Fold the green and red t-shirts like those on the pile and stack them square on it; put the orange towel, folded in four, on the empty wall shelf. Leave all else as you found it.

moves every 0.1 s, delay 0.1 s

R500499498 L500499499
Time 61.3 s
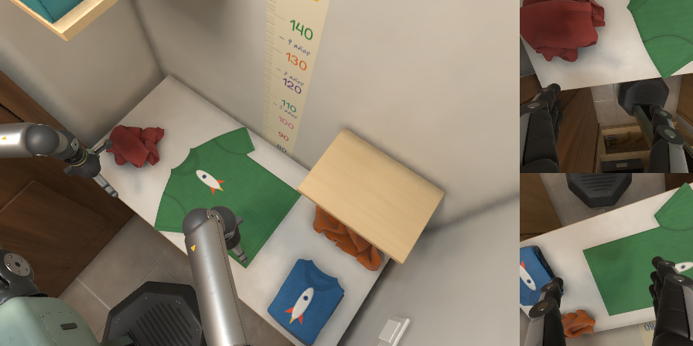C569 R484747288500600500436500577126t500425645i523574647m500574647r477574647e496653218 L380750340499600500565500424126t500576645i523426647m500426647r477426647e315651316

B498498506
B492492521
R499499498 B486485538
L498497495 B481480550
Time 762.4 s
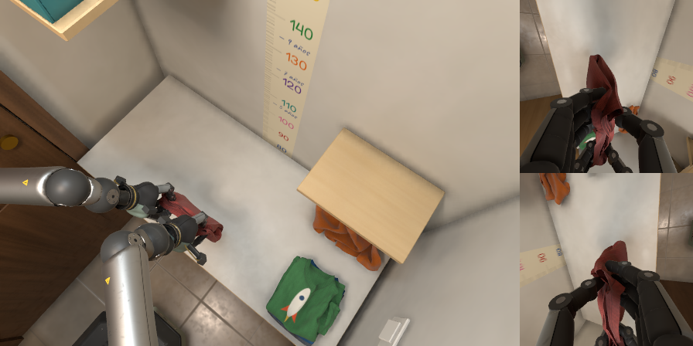C569 R466725293527591531439541432005t500489644i523507646m500512647r477507646e465641202 L442725313538590520558460571005t500510643i523491645m500488647r477492645e342662301

R500499499 L499498499
hold
hold
hold
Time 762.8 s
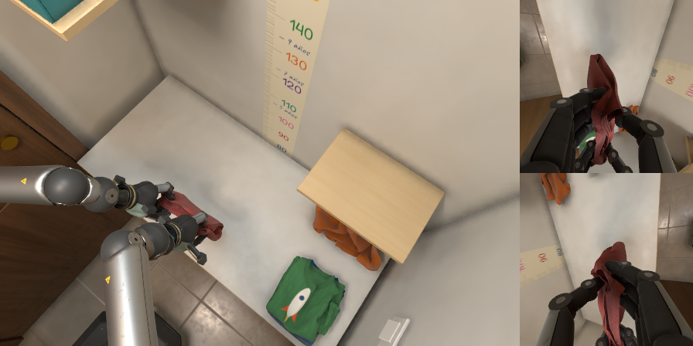C569 R466725293527591531439541432005t500489644i523507646m500512647r477507646e465639202 L442725313538590520558460571005t500510643i523491645m500488647r477491645e342661301

hold
hold
L500499499
hold
hold
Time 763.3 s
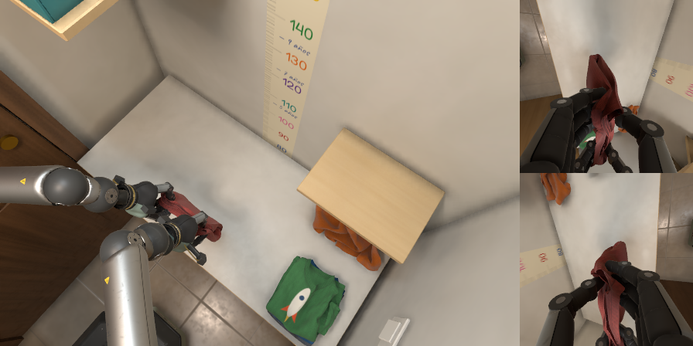C569 R466725293527591531439541432005t500489644i523507646m500512647r477507646e465639202 L442725313538590520558460571005t500510643i523491645m500488647r477492645e342661301

hold
hold
hold
hold
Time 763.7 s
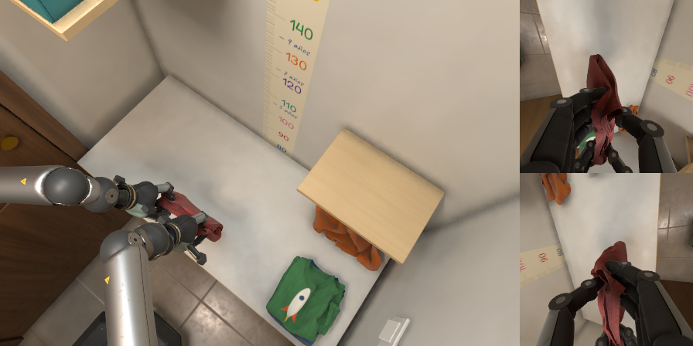C569 R466725293527591531439541432005t500489644i523507646m500512647r477507646e465639202 L442725313538590520558460571005t500510643i523491645m500488647r477492645e342661301

hold
R502499495499498499500 L500499493499499500500
R504499490498496499500 L502499487498497499500e504495498
R506498485496495499500 L504499479497495499500e508492496
R508498482495494498500 L505498474496493499500e510493495
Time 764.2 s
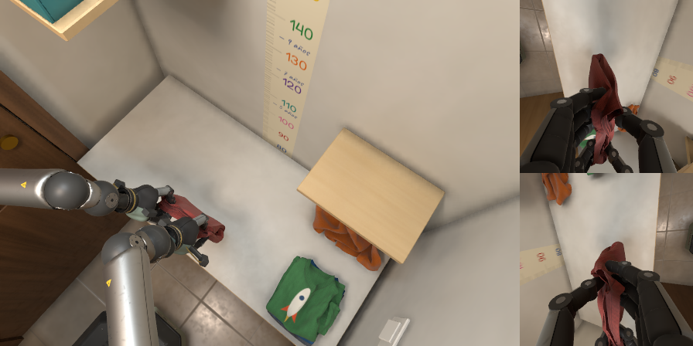C569 R468725291527592530443540428005t500489644i523507646m500512647r477507646e466639201 L443725309538590519555461574005t500510643i523491645m500488647r477492645e342660301

R509499480495492498500 L505499472495493499500e510495495
R509499481495492498500 L505499473495493498500r500503499e509493495
R509499481495493498500 L505499473495493498500e510495495
R509499481494493498500 L504499473495492499500
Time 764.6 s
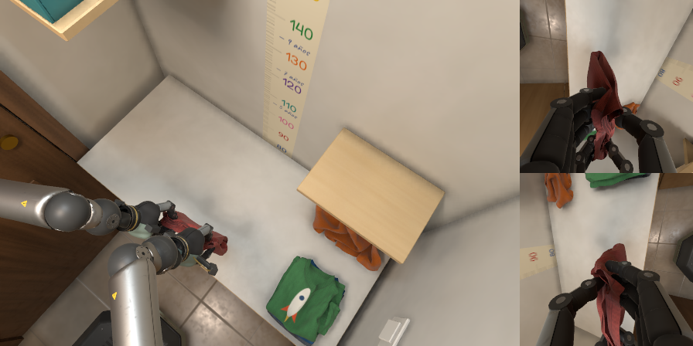C569 R472725282526593525452535419005t500489644i523507646m500512647r477507645e469637196 L446725297539591517546465582005t500510643i523491645m500488647r477492645e346656299

R509499480494492499500 L505499472494492499500i500503499
R509499480495492498500 L505499472494493498500e511497494
R509499480495492498500m500491497 L505499472495493498500e510492493
R508499481494493498500t500510496 L504499473495493499500e511494493
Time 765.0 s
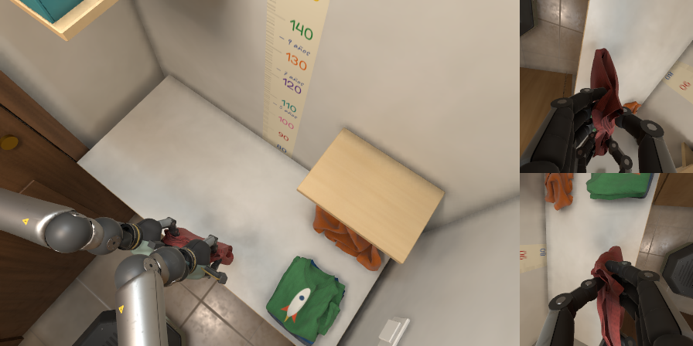C569 R476725274526594521463529412005t500489644i523507646m500512647r477507645e471635191 L448725286539591514535471589005t500510643i523492645m500488647r477492645e350655297

R508499481494493498500 L504499473495493499500r500503499
R508499482495492498500 L504499474495493498500
R509499482495492498500 L505499474495493498500
R509499481494493498500 L505499473495493498500e513498492
